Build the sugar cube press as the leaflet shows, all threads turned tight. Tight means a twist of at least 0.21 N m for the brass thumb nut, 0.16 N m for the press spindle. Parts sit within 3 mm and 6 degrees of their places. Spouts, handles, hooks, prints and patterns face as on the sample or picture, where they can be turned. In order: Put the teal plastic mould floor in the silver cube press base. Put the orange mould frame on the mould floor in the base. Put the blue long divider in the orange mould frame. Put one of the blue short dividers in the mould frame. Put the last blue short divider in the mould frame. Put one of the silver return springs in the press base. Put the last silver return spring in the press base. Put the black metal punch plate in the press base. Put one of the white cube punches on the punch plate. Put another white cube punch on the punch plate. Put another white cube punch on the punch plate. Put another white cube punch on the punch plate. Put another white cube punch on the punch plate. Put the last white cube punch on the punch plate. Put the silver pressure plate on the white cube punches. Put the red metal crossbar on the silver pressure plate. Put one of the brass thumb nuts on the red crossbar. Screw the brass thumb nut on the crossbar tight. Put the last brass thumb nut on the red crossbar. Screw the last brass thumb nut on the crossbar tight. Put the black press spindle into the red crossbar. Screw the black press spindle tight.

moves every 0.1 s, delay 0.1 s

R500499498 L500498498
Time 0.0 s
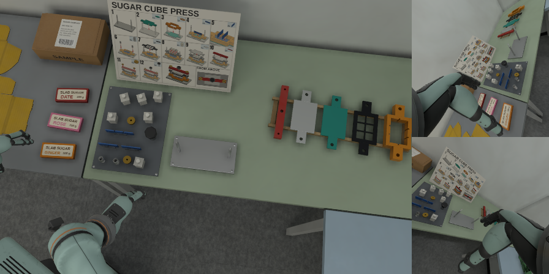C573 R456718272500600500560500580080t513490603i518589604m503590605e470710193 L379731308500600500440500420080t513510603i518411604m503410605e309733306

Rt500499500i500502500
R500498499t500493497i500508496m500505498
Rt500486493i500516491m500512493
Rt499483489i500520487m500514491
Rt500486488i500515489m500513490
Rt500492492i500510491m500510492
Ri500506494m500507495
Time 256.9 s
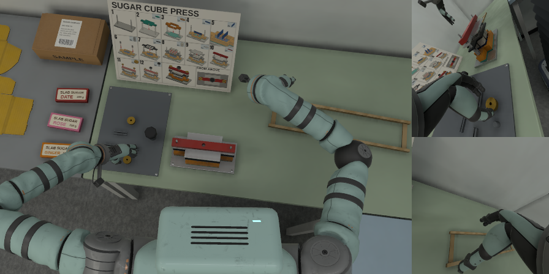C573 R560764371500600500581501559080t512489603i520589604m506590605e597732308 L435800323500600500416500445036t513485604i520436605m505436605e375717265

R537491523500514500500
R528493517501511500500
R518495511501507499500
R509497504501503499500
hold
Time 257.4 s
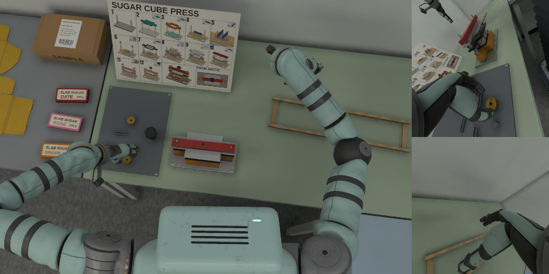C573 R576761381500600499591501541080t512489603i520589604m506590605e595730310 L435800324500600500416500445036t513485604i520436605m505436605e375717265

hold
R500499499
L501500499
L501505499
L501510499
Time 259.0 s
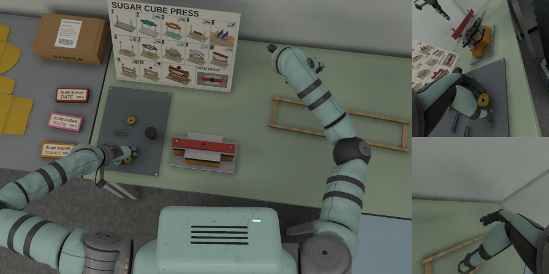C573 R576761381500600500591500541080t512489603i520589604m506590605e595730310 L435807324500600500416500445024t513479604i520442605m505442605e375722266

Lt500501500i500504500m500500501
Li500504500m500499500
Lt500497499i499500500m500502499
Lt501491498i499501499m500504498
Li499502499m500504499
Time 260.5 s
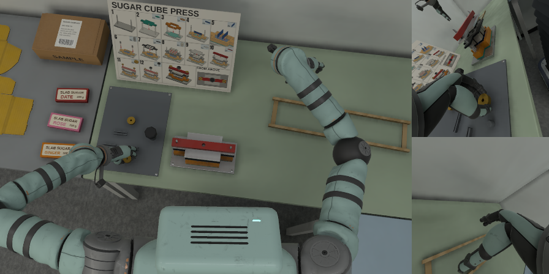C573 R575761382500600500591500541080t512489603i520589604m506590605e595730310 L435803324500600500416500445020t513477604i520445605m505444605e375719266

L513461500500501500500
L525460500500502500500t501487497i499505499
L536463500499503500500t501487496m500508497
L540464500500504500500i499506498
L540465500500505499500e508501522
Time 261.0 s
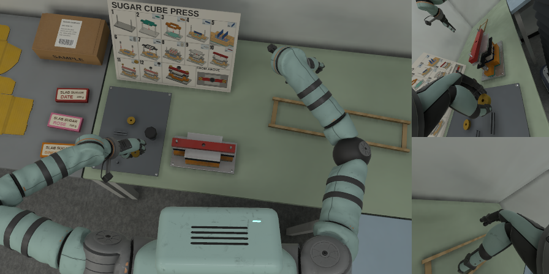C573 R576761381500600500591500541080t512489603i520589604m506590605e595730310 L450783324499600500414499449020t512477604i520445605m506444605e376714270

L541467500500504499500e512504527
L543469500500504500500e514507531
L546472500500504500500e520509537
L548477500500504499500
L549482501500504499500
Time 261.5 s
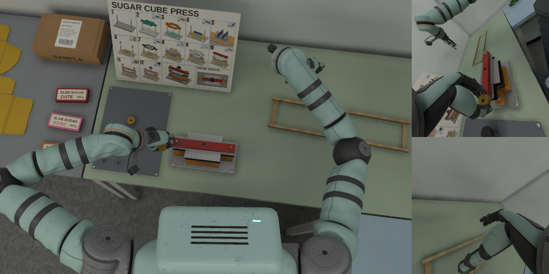C573 R576761381500600500591500541080t512489603i520589604m506590605e595730310 L474768325500600500410500456020t512477604i520446605m506444605e385717288

L550486501500504500500
L551492500500504500500
L552497500500504499500
L552502500501504499500
L551506500501504499500
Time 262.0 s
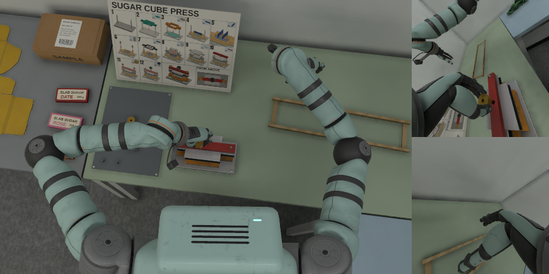C573 R576761382500600500591500541080t512489603i520589604m506590605e595730310 L502765326499600500407499463020t512477604i520446605m506444605e408723309

L547509500500504499500
L542510500500504499500
L528509499
L514508499
L505505499
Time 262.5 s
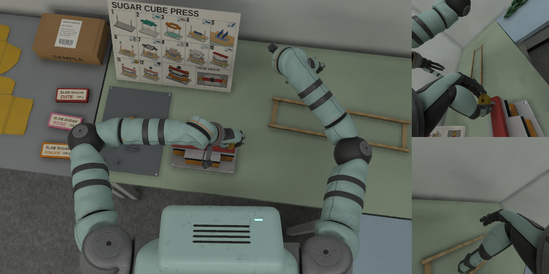C573 R576761382500600500591500541080t512489603i520589604m506590605e595730310 L521770327500600500405500468020t512477604i520446605m506444605e425729316

L501502499
hold
L500499499
hold
Li500505499m499508497
hold
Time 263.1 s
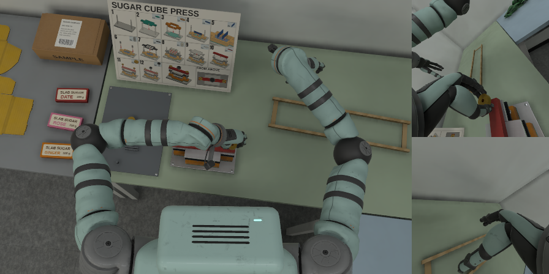C573 R576761382500600500591500541080t512489603i520589604m506590605e595730310 L522771327500600500405500468020t512477604i520446605m506444605e426730316

hold
hold
hold
L498499500
hold
L499498499
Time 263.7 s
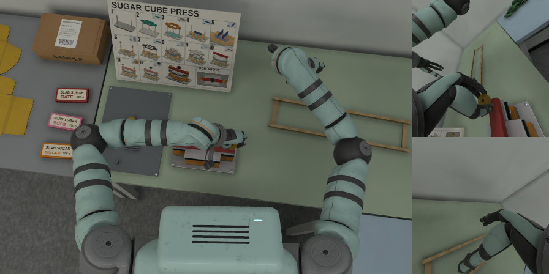C573 R576761382500600500591500541080t512489603i520589604m506590605e595730310 L521771327500600500405500468019t512477604i521445605m505444605e425730316

hold
hold
L499500497502501499500
L498502496503500498500
L498503496502500498500
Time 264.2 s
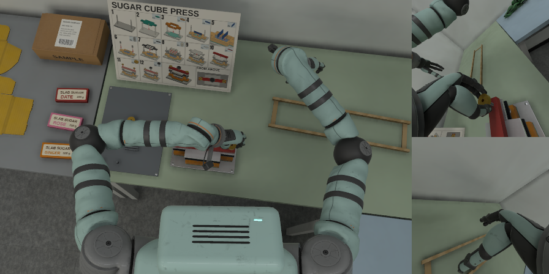C573 R576761382500600500591500541080t512489603i520589604m506590605e595730310 L521772327502600502405502468019t512477604i521445605m505444605e424731315

L499504497501500499500
L500503499
L500500499
hold
hold
L500502499
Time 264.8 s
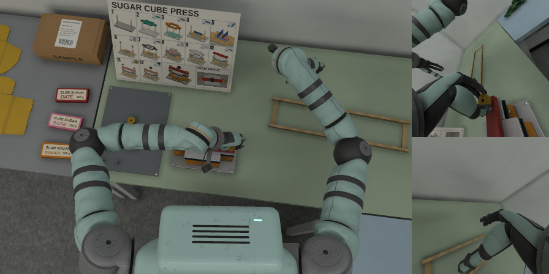C573 R576761382500600500591500541080t512489603i520589604m506590605e595730310 L521774326503600503405503468019t512477604i521445605m505444605e424733315

L500505499t501491498i499504499m500506498
L499504499t500497499i500501499m500502499
Lt500501500i500499500m500499500
Lt500501500i500498500m500499500
Lt500502500i500498500m500498500
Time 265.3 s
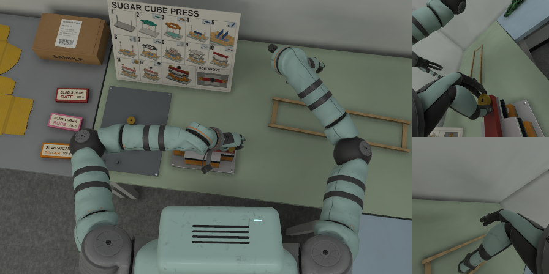C573 R576761381500600500591500541080t512489603i520589604m506590605e595730310 L521775326503600503405503468023t512479604i521444605m505442605e424734314

L500499499t500502500i500497500m500498500
Lt500506500i500494500m500494500
Lt500506500i500494500
hold
Li499497500
hold
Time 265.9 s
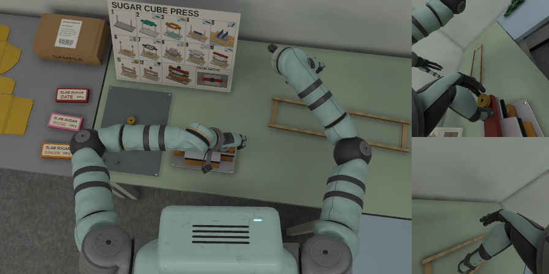C573 R576761381500600500591500541080t512489603i520589604m506590605e595730310 L521776326503600503405503468036t512485604i520436605m505436605e424734314

hold
hold
L505498502499500502500
L510497506497500503500
L508498511
L506498514t500498500
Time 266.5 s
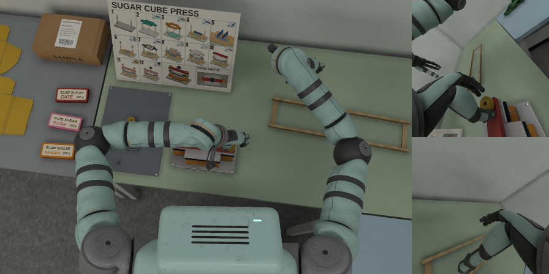C573 R576761381500600500591500541080t512489603i520589604m506590605e595730310 L523775329500600500405500468042t513490605i520436605m505436605e428732316

L509498512t499494500
L514499506t500492500
L515499496t501491500
L514498487t503491500
L508498482t506493500
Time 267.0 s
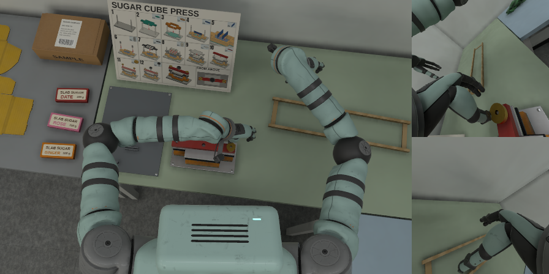C573 R576761382500600500591500541080t512489603i520589604m506590605e595730310 L529775331500600500405500468035t506484604i520436605m505436605e434732318

L500498479t509497500
L491499483500500500500t509502501
L485500491t506506501
L483499502t503506501
L486499510t499507501
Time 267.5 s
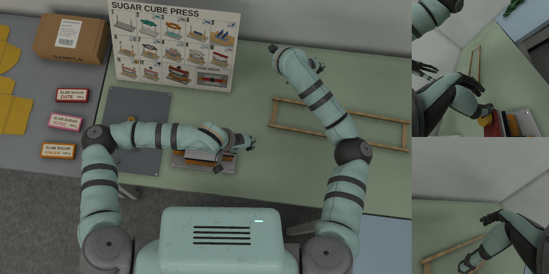C573 R576761381500600500591500541080t512489603i520589604m506590605e595730310 L526775325500600500405500469032t519481604i520436605m505436605e430732317

L493499516t496506500
L500499518t494505500
L507499515t491499500
L514499508t493494500
L517498497t493490500
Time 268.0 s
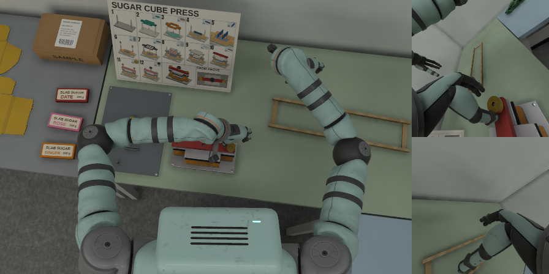C573 R575761382500600500591500541080t512489603i520589604m506590605e595730310 L526776333500600500405499468046t512495605i520436605m505436605e431732317

L515498488t498488499
L508498481t503488499
L501498478t508491500
L493498481t513497501
L486498488t513505503
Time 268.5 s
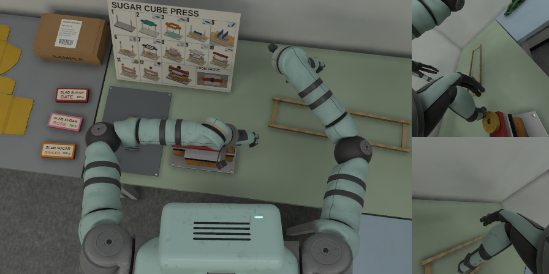C573 R576761382500600500591500541080t512489603i520589604m506590605e595730310 L529775326500600500405500469025t508474602i520436605m505436605e433732318

L483499500t509509502
L484500510t504513503
L491500517t499514502
L499500519t496514502
L506500516t492508501
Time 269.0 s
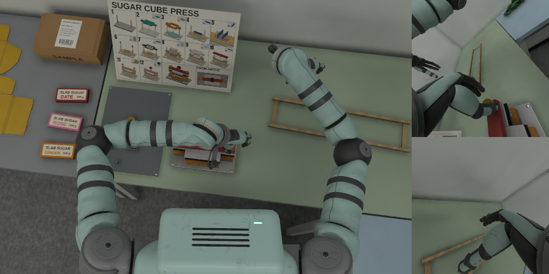C573 R576761381500600500591500541080t512489603i520589604m506590605e595730310 L524775330500600500405499468044t525492605i520436605m505436605e429731317

L513499509t490499500
L516499498t491492500
L516498489t492485500
L511498482t497482500
L504498479t506480500
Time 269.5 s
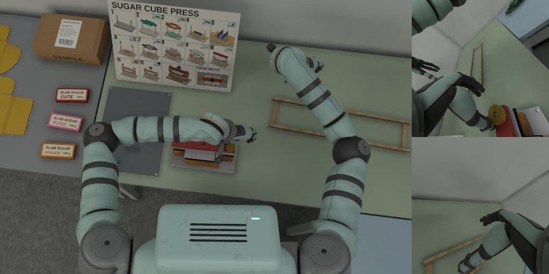C573 R575761382500600500591500541080t512489603i520589604m506590605e595730310 L529776330499600500405499469048t498497602i520436605m505436605e434732318

L496498481t513480501e493507496
L491498486t519481501
L489498494t523484502
L491498501t525486501
L497498509t524487500
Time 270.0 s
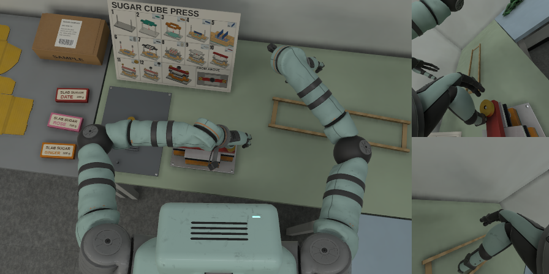C573 R575761382500600500591500541080t512489603i520589604m506590605e596730310 L523776328500600500405500469035t503484603i520436605m505436605e428733316

L504499513t522488498
L511499511t518488498
L517499505t514487497
L520499495t512487497
L517498485t511489497
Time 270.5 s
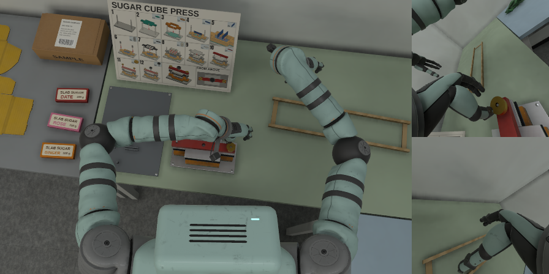C573 R575761382500600500591500541080t512489603i520589604m506590605e595730310 L528776333500600500405500469028t517476603i520436605m505436605e433732318

L509498479t509497499
L500498480t495507502
L490499487t489511503
L485499495t489510502
L485499503t493506501
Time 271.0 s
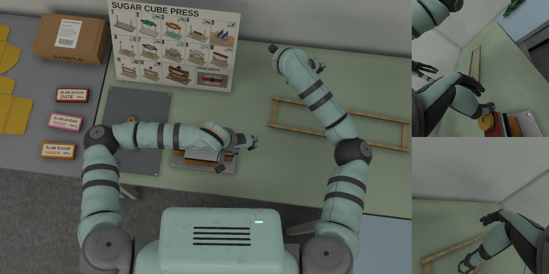C573 R576761381500600500591500541080t512489603i520589604m506590605e595730310 L527776325500600500405500468033t517482604i520436605m505436605e431733317

L487499508t495504500
L488499506t493504500
L489499502t491502500
L493499500t493500500
Lt499499500
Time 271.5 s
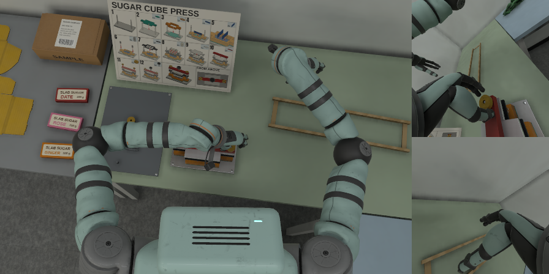C573 R576761382500600500591500541080t512489603i520589604m506590605e595730310 L521776327500600500405500468038t511487605i520436605m505436605e426732315

L500498498t502499500
hold
Lt502499500
hold
hold
L504498500
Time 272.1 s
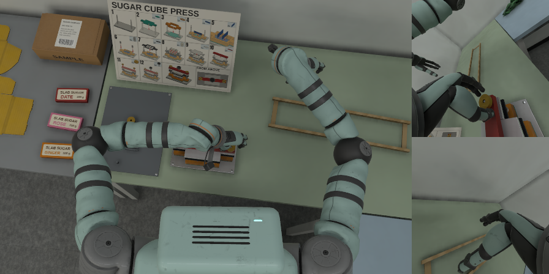C573 R576761381500600500591500541080t512489603i520589604m506590605e595730310 L521776327500600500405500468037t513486605i520436605m505436605e426732316

L508498502
L507498508
L505498513
L509499512t499494500
L514499507t499492500
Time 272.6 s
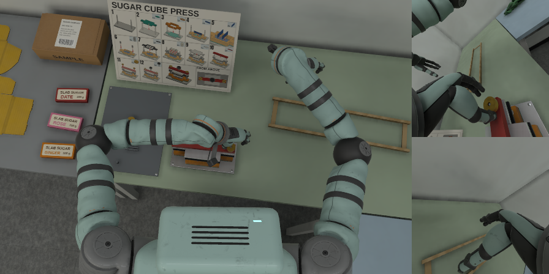C573 R576761381500600500591500541080t512489603i520589604m506590605e595730310 L524776331500600500405499468043t513492605i520436605m505436605e430732317

L516498497t500490500
L515498488t503490499
L508498482t506491499
L500499479t509496500
L491499483t508501501
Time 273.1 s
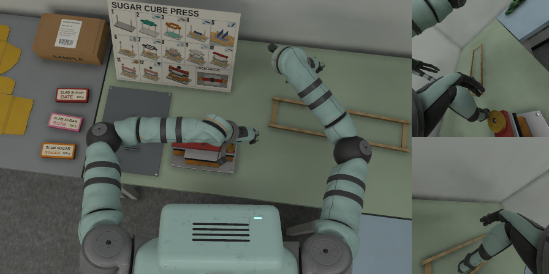C573 R576761382500600500591500541080t512489603i520589604m506590605e595730310 L531776328499600500405499469029t509478603i520436605m505436605e434732318

L485499491t506505501
L485499502t501505501
L488499511t498506501
L493499518t496506501
L499499521t493505500
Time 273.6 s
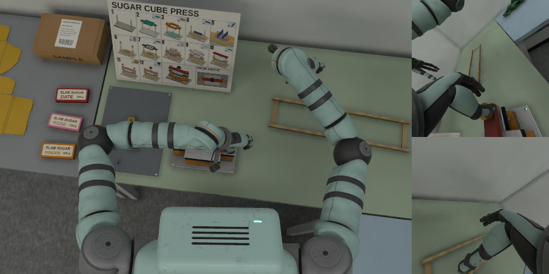C573 R576761381500600500591500541080t512489603i520589604m506590605e595730310 L524776327500600500405500468037t523485605i520436605m505436605e429732317

L506500518t489499500
L513499510t491492499
L516498496t493490499
L515498484t497491499
L509498478
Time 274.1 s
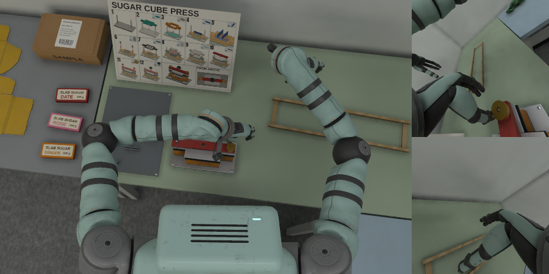C573 R576761382500600500591500541080t512489603i520589604m506590605e595730310 L529776332499600500405499468039t506488604i520436605m505436605e434732318

L501498476t506496500
L492498481
L486499491t508505502
L484500503t506507502
L484499514t504508502
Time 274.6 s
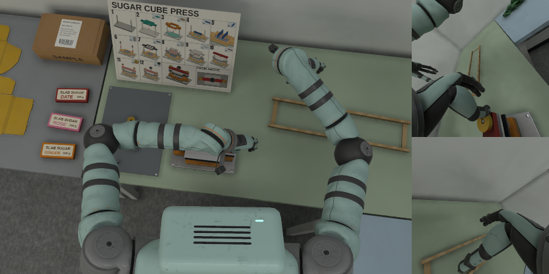C573 R576761381500600500591500541080t512489603i520589604m506590605e595730310 L528776324500600500405500469030t514478603i520436605m505436605e431732317

L490500520t499509501
L497500522t494508501
L505500519t488502500
L513499510t488494500
L517499497t491489500
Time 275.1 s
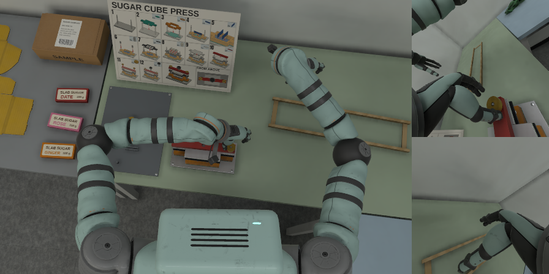C573 R575761381500600500591500541080t512489603i520589604m506590605e595730310 L525776333500600500405499468048t515497605i520436605m505436605e432731318

L515498486t496488500
L509497478t501489500
L502498475t507492500
L494499479t513496501
L488499486t518501503
